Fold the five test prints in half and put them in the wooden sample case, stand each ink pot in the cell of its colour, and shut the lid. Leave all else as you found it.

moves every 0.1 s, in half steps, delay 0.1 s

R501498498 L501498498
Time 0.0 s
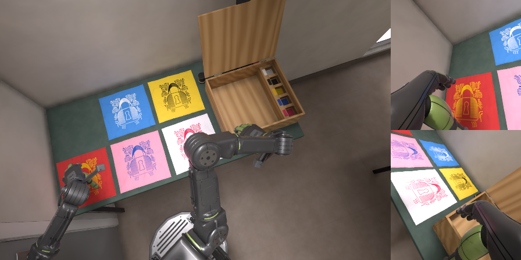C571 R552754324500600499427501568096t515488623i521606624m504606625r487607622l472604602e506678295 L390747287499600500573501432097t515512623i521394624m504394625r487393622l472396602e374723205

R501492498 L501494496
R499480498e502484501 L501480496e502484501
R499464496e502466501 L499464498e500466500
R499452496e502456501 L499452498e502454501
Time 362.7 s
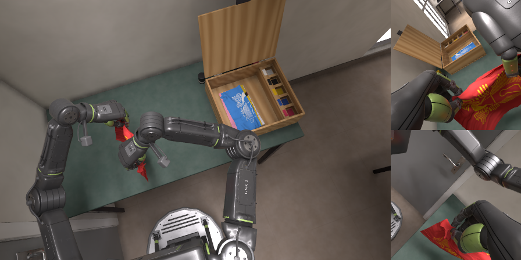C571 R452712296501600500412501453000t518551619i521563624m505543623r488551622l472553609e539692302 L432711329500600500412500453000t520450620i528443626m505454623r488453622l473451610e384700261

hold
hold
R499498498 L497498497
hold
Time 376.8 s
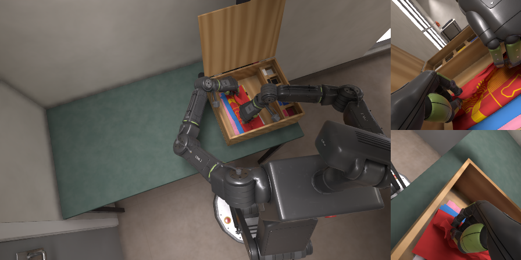C571 R565785363526596509409527468000t518551619i521563624m505543623r488551622l472553609e647723358 L544784397525596509409527468000t519450620i529444626m505454623r488453622l473451610e491743315

R508508500496500507500 L506508502498500506500
R508510500497500510500 L504510499498500508500
R507510498497500510500 L504510499497500511500
R505510497495500511500e516510495 L504508499496500513500
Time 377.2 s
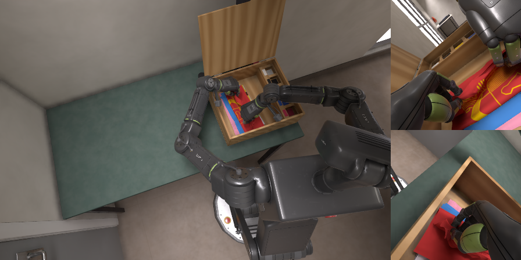C571 R567787363520598507408521467000t518551619i521563624m505543623r488551622l472553609e651726356 L545786398519598506408520467000t519450620i529444626m505454623r488453622l473451610e492742317

R504510499493500515500e521512492 L504508499495500515500
R502508499495500517500 L502508499493500517500
R502506499495502517500 L502506499495500515500
R503504497493500515500 L502504499496500513500
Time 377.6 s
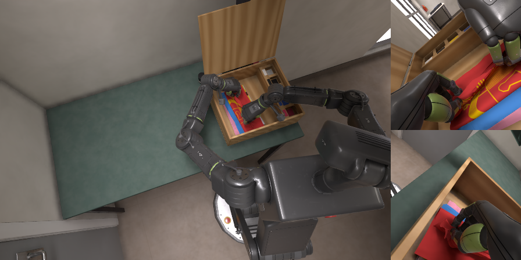C571 R567790363508600503406509467000t518551619i521563624m505543623r488551622l472553609e656729354 L545789398507600502406508467000t519450620i529444626m505454623r488453622l473451610e494740320

R504504499497500511500 L501502498496500513500
R502502499497500510500 L501500498497500510500e502488513
L501500498498500506500
R501498498499500504500 L499500498499500504500
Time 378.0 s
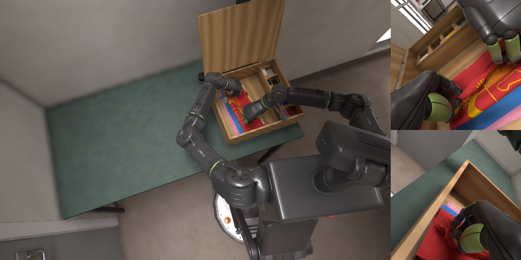C571 R567791363502600500406501467000t518551619i521563624m505543623r488551622l472553609e658732353 L545789397501600500406501467000t519450620i529443626m505454623r488453622l473451610e494739322

R501498498
hold
hold
R499494496 L501494498
R497490495 L499492498
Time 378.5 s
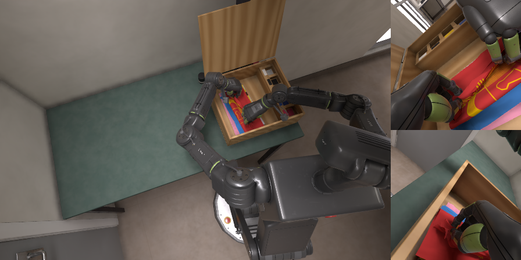C571 R566790363500600500406500467000t518551619i521563624m505543623r488551622l472553609e658732352 L544789397499600500406499467000t519449620i529443626m505454623r488453622l473451610e494738323

R495486494 L495486496
R493484496 L494484494
R491480495501500498500 L493482496
R490478493 L491482495
